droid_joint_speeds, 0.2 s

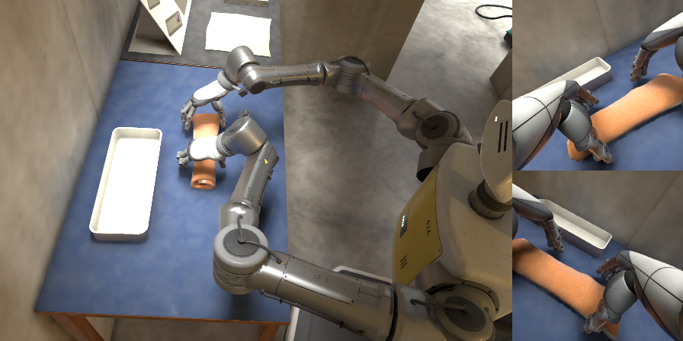R joints 46 60 -37 98 72 -61 23, 713 -307 42, -7 20 -98, 94 35 0, 95, tips 10 -4 134, 25 108 136, 7 107 135, -12 108 131. L joints 87 15 -86 89 46 -79 116, 672 -173 42, 5 -20 -98, -98 -22 0, 96, tips 10 4 135, 25 -108 136, 7 -109 135, -11 -108 131. Torso joints 602. Base. Camera 441 502 980, 7 -59 -80, -96 -25 10

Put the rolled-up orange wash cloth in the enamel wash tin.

[-0.08, -0.06, -0.03, -0.07, -0.05, 0.09, -0.07, 0.12, 0.000, -0.004, -0.005, 0.000, -0.012, 0.004, 0.000, 0.004, 0.001, 0.000, 0.000, 0.000, -0.11, -0.05, -0.06, -0.07, -0.11, 0.06, 0.02, 0.22, 0.001, -0.089, 0.007, 0.000, 0.037, 0.007, -0.003, 0.027, 0.000, 0.000, 0.000, 0.000, 0.003, 0.000, 0.000, 0.00]
